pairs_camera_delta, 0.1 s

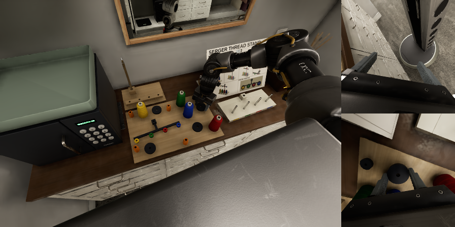R 181 -44 836, 0 54 84, 77 53 -34, 56. L -214 450 554, 65 26 72, -39 92 1, 110. Base. Head -22 57. Camera 1620, 0 -54 -84

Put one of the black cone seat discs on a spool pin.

R: position x=+37 y=-21 z=-20 rotation rx=-0.1 ry=-0.1 rz=+0.1 grip=-10 | L: position x=+0 y=+0 z=-1 | base forward=+0 left=+0 turn_left=+0.0 | head pan=+0.1 tilt=+0.0
